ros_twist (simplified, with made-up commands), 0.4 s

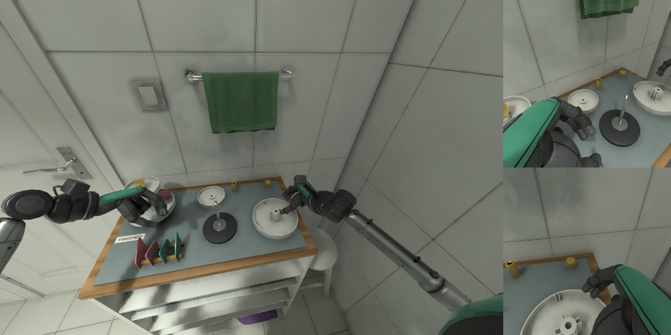R 488 -207 99, 28 50 -82, 88 -48 1, 62, tips 15 8 124, 24 85 126, 6 85 125, -10 40 66, -21 39 60. L 435 180 174, -17 -54 -82, -95 31 0, 24, tips 15 -27 124, 23 -66 125, 7 -67 125, -10 -40 66, -21 -39 60. Base. Camera 114 -16 554, 79 -15 -60, -17 -98 1

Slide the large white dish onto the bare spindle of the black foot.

right_twist: {linear: {x: -0.006, y: 0.018, z: -0.059}, angular: {x: 0.00, y: 0.00, z: 0.00}}
right_gripper: {position: 0.047}
right_thumb: {thumb_x: 0.000, thumb_y: 0.014, thumb_z: 0.000}
right_index: {index_x: 0.000, index_y: -0.016, index_z: 0.000}
right_middle: {middle_x: 0.000, middle_y: -0.017, middle_z: 0.000}
right_ring: {ring_x: 0.000, ring_y: 0.000, ring_z: 0.000}
right_little: {little_x: 0.000, little_y: 0.000, little_z: 0.000}
left_twist: {linear: {x: 0.000, y: 0.000, z: 0.000}, angular: {x: 0.00, y: 0.00, z: 0.00}}
left_gripper: {position: 0.024}
left_thumb: {thumb_x: 0.000, thumb_y: 0.000, thumb_z: 0.000}
left_index: {index_x: 0.000, index_y: 0.000, index_z: 0.000}
left_middle: {middle_x: 0.000, middle_y: 0.000, middle_z: 0.000}
left_ring: {ring_x: 0.000, ring_y: 0.000, ring_z: 0.000}
left_little: {little_x: 0.000, little_y: 0.000, little_z: 0.000}
cmd_vel: {linear: {x: 0.000, y: 0.000}, angular: {z: 0.000}}
